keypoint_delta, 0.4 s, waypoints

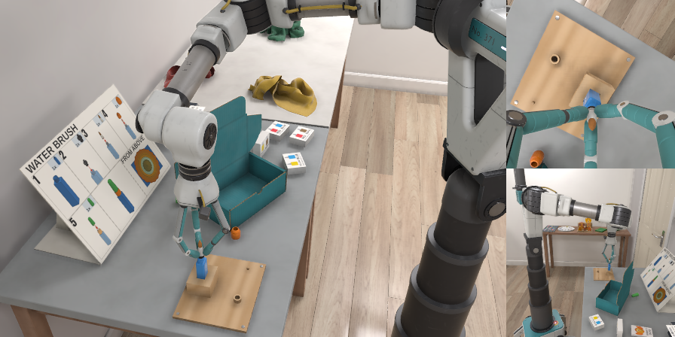R -110 775 751, -1 100 -1, -97 -1 24, 6, tips 0 -9 199, 10 6 199, -7 4 199. Base. Camera 893, 0 60 80, 100 0 0

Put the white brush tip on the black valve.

R500502499493500502506501499t500507498i490493496m509495496 B500500500
